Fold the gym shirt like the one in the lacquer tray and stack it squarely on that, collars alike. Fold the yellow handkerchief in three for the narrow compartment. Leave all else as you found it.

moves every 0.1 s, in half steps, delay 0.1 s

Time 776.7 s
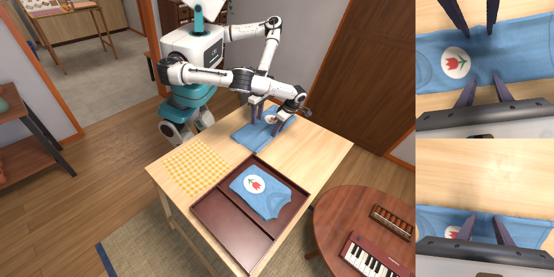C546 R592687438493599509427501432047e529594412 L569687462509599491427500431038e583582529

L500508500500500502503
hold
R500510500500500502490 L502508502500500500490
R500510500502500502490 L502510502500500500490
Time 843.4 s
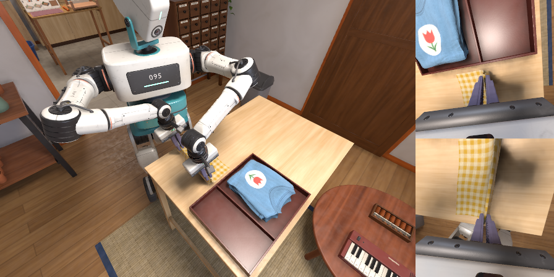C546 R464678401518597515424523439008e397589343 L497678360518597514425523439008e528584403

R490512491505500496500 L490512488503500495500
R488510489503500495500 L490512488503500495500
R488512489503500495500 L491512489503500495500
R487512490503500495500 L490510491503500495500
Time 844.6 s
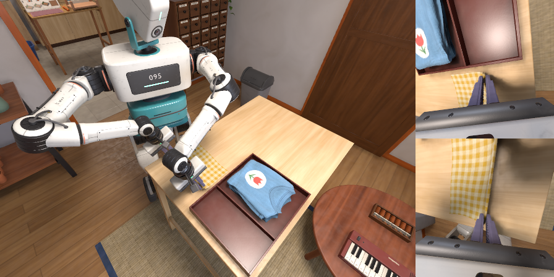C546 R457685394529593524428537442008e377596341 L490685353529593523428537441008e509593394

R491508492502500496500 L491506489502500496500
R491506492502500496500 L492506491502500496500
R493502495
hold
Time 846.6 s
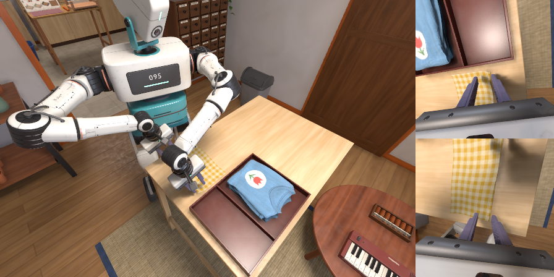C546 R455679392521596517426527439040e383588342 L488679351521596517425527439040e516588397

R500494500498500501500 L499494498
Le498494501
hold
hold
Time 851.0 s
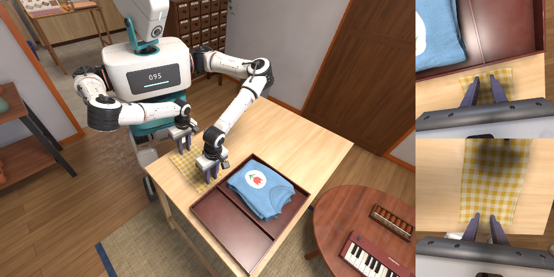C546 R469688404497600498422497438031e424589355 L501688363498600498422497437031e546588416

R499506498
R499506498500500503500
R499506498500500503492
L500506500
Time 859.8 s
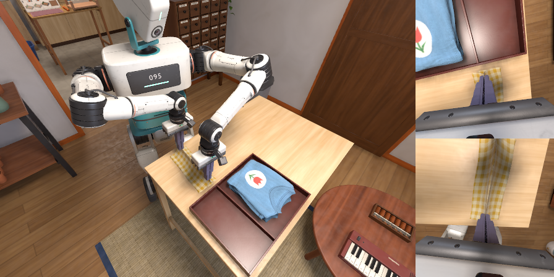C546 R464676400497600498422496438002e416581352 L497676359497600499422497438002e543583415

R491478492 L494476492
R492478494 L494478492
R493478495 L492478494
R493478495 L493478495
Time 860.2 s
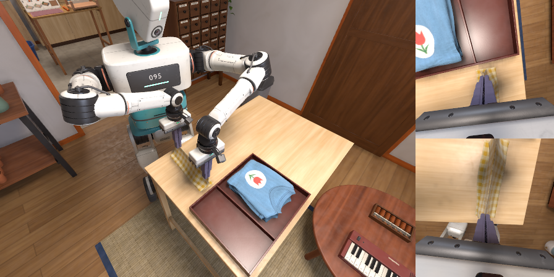C546 R462670398497600498422496438002e412578351 L495671357497600499422497438002e542581414

R493478495 L495478494
R495478494 L495480494
R496482495 L496480495
R497490500 L497488497
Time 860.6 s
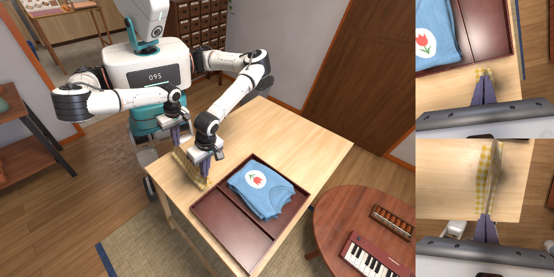C546 R461665397497600498422496438002e409576350 L494666356497600499422497438002e541579414

R500496500
hold
hold
hold
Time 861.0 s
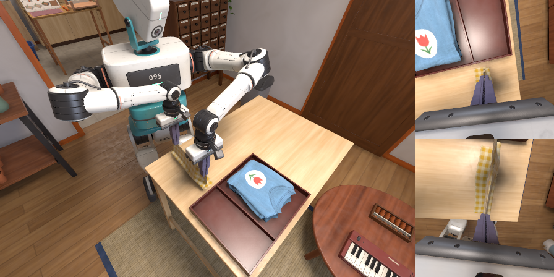C546 R461664397497600498422496438002e409576350 L494665356497600499422497438002e541578414

hold
hold
hold
hold
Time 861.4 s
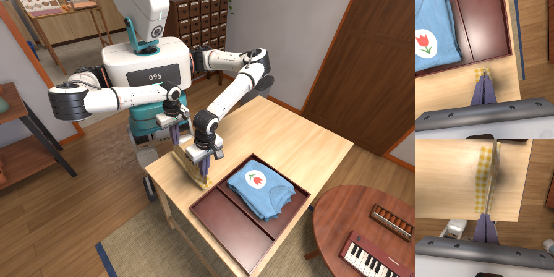C546 R461664397497600498422496438002e409576350 L494665356497600499422497438002e541578414

hold
hold
hold
R499486498503500500500 L500486497501500502500
R497474497506500501500 L499472496503502500500
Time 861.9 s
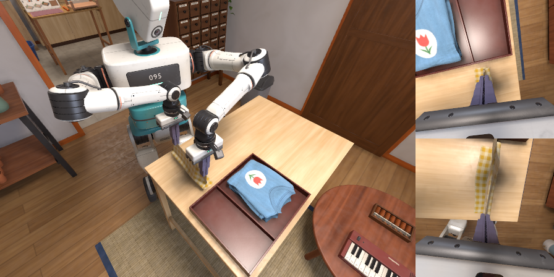C546 R461664397497600498422496438002e409576350 L494665356497600499422497438002e541578414

R496470495506500501500 L499466496504502499500
R499470496506500501500 L501468494506500501500
R501470494506500501500 L502470493506500501500
R502470493 L502470493
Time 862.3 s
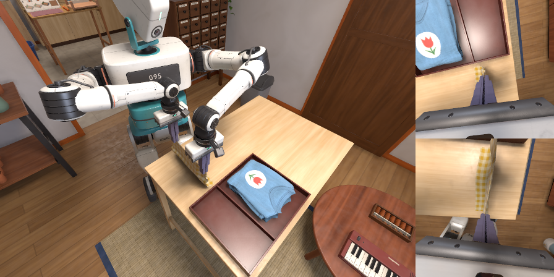C546 R461657396497600502422499438002e404574349 L494657355496600502422499438002e539576413

R502470493503500500500 L502470493502500499500
R502470493 L504470492
R502472493 L504470492
R505470493 L505470493501500502500
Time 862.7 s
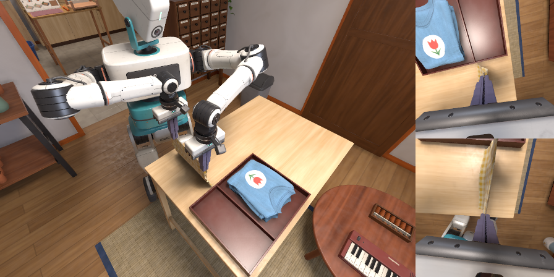C546 R461651394497600504422500438002e402572349 L494651353497600504422500438002e537574413

R506468492 L508468491
R508468491 L508468488
R509470490 L510470487
R510472487 L511474485
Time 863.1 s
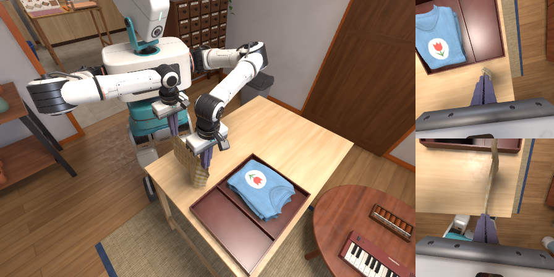C546 R463644392497600504422500438002e401569350 L496644351496600504422499438002e536572413

R511478485 L513478487
R513484484 L514482486499500498500
R516490482 L516488482
R517492480 L519492479499498498500
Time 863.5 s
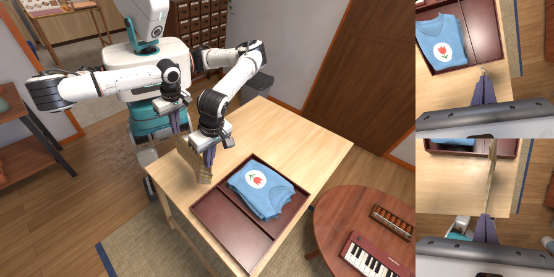C546 R466639389497600504422500438002e402569350 L499639348496600504422500438002e535571412

R519494476497498500500 L524494475496498498500
R523494471496498498500 L527494473
R527494467495498497500 L530496470495498497500
R527496464493498498500 L533496468492496496500
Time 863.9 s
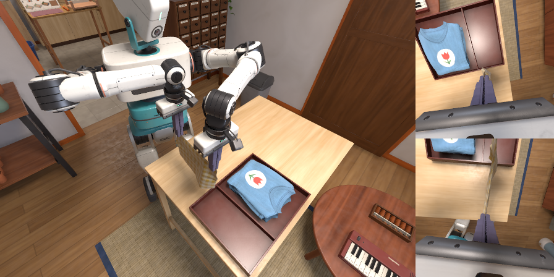C546 R470638383498600502423499437002e404569351 L504637342497600502422499437002e533572411

R529496463493496498500 L534496466492498496500
R532496463492496496500 L537496464492498496500e491500492
R532498460492498496500 L536498462492496496500e489498493
R532498460492498496500 L536496462491496495500
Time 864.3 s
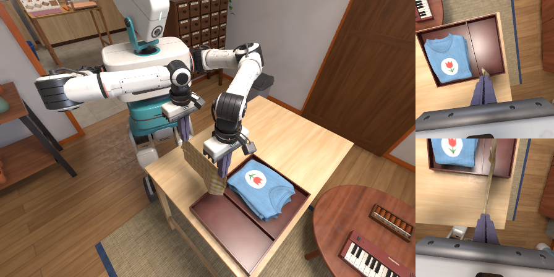C546 R477637374500600497424497435002e407569352 L512637334499600496424497435002e532572409

R532498460491498495500 L535498463491498495500
R531498462491498495500 L535500463491498495500
R530498464492498496500 L533498465491498495500
R530500467492498496500 L533498468492498496500
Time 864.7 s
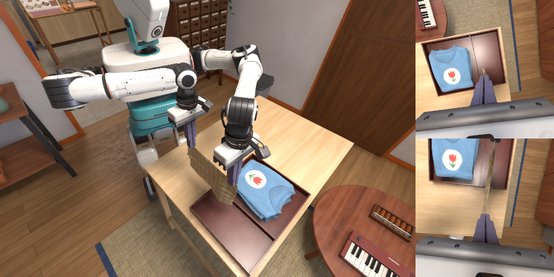C546 R484636366503599490425496434002e410569353 L519636326503599490425495434002e529574407

R528500469491498495500 L531500469492498496500
R528500469492498494500 L530500467491498495500
R527500467492498494500 L530500467489498493500
R527502467491498495500 L530500467491498495500
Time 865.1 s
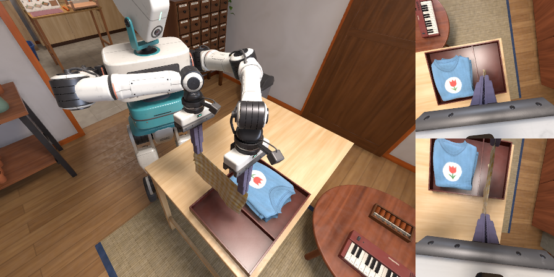C546 R491636359506599484426494433002e413570354 L526636320506599484426493433002e527576405

R530502467491498495500 L531502469491498495500
R530502467491498495500 L533502468489498493500
R528502469491498495500 L530502467489498493500
R528502471489498493500 L528502469489498493500
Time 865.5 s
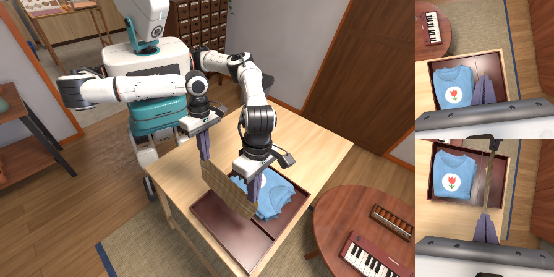C546 R497637351510597478426492433002e416571356 L533637313510597477426492433002e525578403

R527502473489498493500 L528502471489498493500
R524504472491498495500 L527502473491498495500
R522504476493498495500 L525504474491498495500
R519504479493498495500 L522504476492498494500
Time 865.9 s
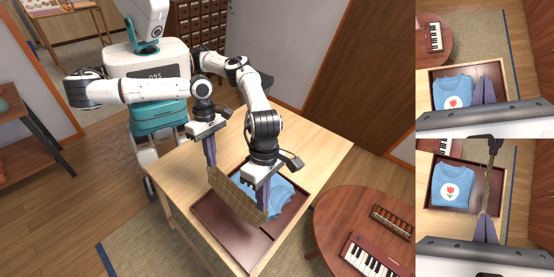C546 R503637345514595471427490432002e419572356 L539637307514595471427490432002e523581401

R517502483493498495500 L517502480493498495500
R513504487495500497500 L513504484495498497500
R509506490497500497500 L513504487496500495500
R509506492497500497500 L511506488497500497500
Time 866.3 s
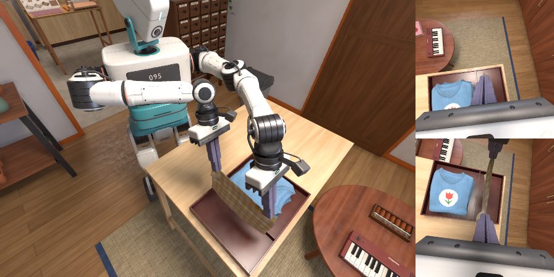C546 R506638341517593467427489432002e420573357 L542638303517593467428489432002e520583399

R506508495 L506508492
R503508497 L505508493499500498500
R502506499
L502502499
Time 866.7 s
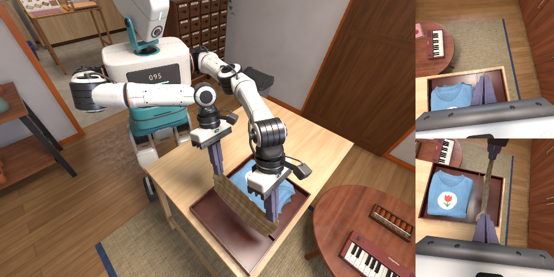C546 R508639339518592466427489432002e420574357 L544640301518592466427489432002e517585398

hold
L502500499
hold
hold
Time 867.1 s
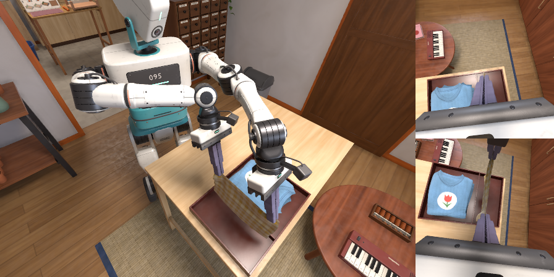C546 R508640339518592466427490432002e420574357 L544640301518592466427489432002e517585398

hold
hold
hold
hold
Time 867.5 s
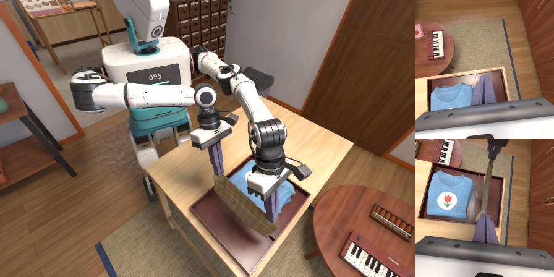C546 R508640339518592466427490432002e420574357 L544640301518592466427490432002e517585398

hold
R500508503500498500500 L502510499497498500500
R500518503e500500500 L502520499
R500522503 L502522499
R500520503 L502522499
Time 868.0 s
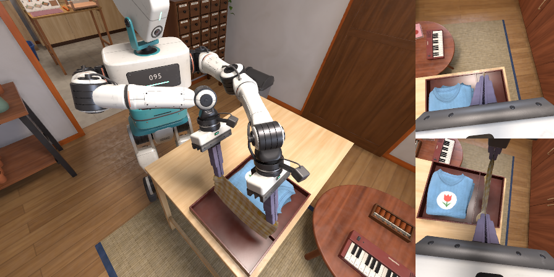C546 R508643339519592466428489432002e420574357 L544643301518592465428489432002e521586399

R500520503498500501500 L502520499
R500520503 L502518499498500501500
R500518503 L502518499
R497516503 L500516497
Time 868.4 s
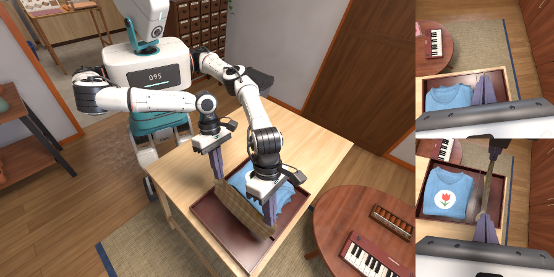C546 R508647340518592465428488432002e421576357 L544647301518592465428488432002e522587399

R496516501500500503500 L499514496497500500500
R496514498 L496514495496500501500
R495512497498500501500 L496512495
R491512495497500503500 L495512491497500503500
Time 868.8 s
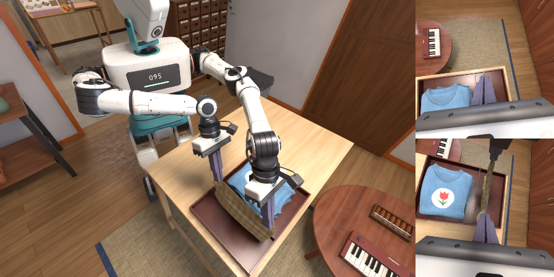C546 R507650339517592464428487432002e421577356 L543650301517592464428487432002e524588400

R489512493497502503500 L491512489497500503500
R489514493497500503500 L492512491496498501500
R489514493497500503500 L491512489496498501500
R489514493497500503500 L491514489496500501500
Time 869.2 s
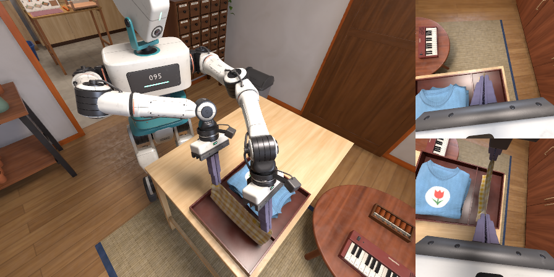C546 R505652337516591462428484432002e421578356 L541653299516591462428484432002e523590399

R488516492497500503500 L490516488495500504500
R485516492497500503500 L490516488495500504500
R485516492497500503500 L489516486496500501500
R487518490497500503500 L489516486496500501500
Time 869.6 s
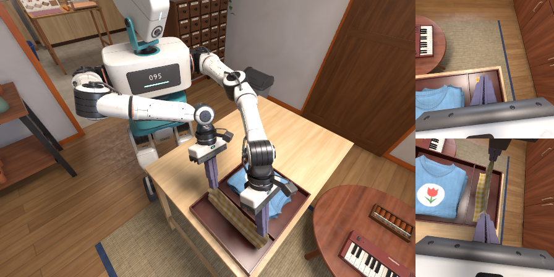C546 R503656335514590459429481433002e420579355 L539656296514590459429481433002e522592399

R487518490497500503500 L490516488494500502500
R485518492497500503500 L490518488494500502500
R485518492495500504500 L490518488494498502500
R484518490 L489516486494498502500
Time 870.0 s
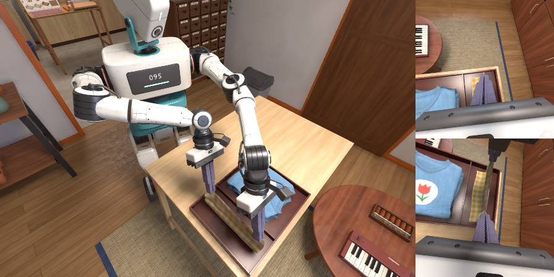C546 R500660332513589456429477433002e419580354 L536660294512589456429477433002e522595398

R487516490497500503500 L489514486494500502500
R487516490495500504500 L490514488
R488516492 L491516489497500503500
R488514492497500503500 L490514488494500502500
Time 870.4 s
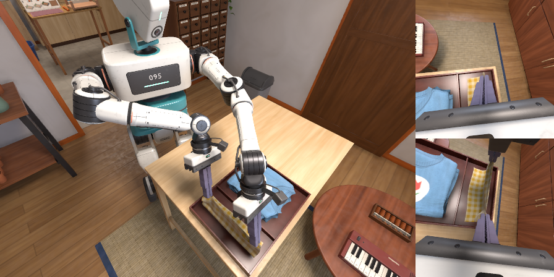C546 R498663330511588454430474434002e419581353 L533663292511588454430474434002e520597397

R488514492495500504500 L491512486494498502500
R488514495 L494514489495498504500
R488514495497500503500 L491514489495500504500
R488514492495500504500 L491512489496500501500
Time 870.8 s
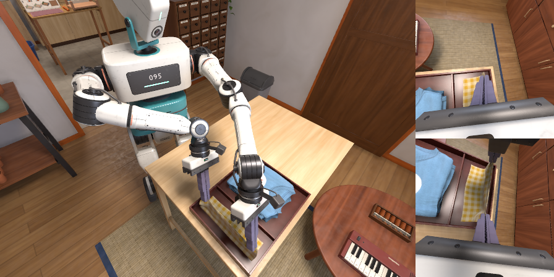C546 R495666328510587451430471434002e419582353 L531666289509587451431470435002e519600397

R489514493 L491512489496500501500
R489512496497500503500 L491512489494500502500
R492508496
hold
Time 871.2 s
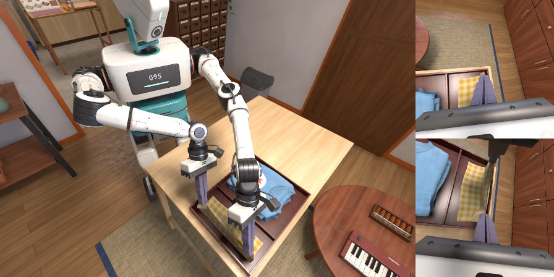C546 R494668326508586449431468435002e419583353 L529669288507585449431467436002e518601397

hold
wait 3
R498506504501502502500 L502502499
R498510504 L503506497
R498510504 L504508499
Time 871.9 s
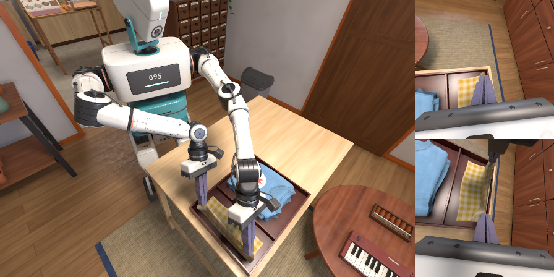C546 R494669326507586449431468435002e419584353 L529669288507585449431467436002e518602397

R498508504501500502500 L503506500
R499508506 L506504501500498500500
R504506507 L508504504
R505506509 L508504506502500499500
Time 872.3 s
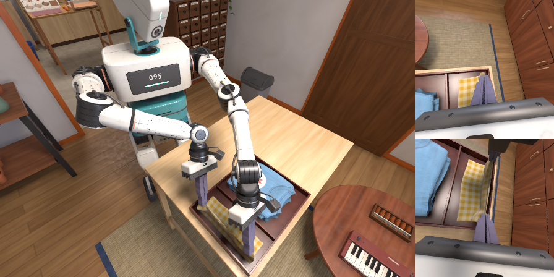C546 R494671327507586449431467435002e420584353 L530670288507586449431467435002e519602397

R507504512503500500500 L511502507
R507504512504500502500 L511502507
R507504512 L512504508501500502500
R506506511503502500500 L512504508
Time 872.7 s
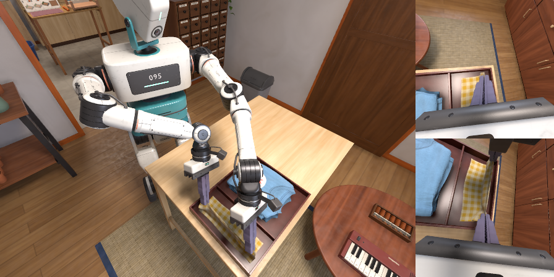C546 R496671328507587450431468435002e422585354 L532671290507586450431468435002e521602398

R506506511503502500500 L511504507503500500500
R506506511503502503500 L509506505
R506508511 L509508505
R506510511503500500500 L509508505501500502500
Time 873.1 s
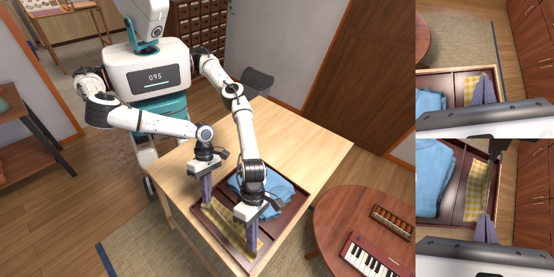C546 R498673330505587451431468435002e424587356 L534673291507587451431469435002e522603398

R505510509503500500500 L509506505501502502500
R505510509504502502500 L509508505
R506510511 L511508507503500500500
R509510511 L511510507
